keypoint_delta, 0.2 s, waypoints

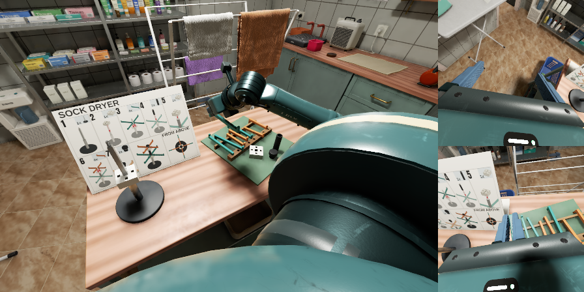R -23 328 528, -47 64 61, 78 -2 62, 8. L -560 226 -138, -62 63 46, 59 0 81, 110. Base. Head -43 44. Camera 554, 0 69 72, 100 0 0

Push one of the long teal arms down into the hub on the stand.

R466486458510502507498502496 L500500500 B500500500
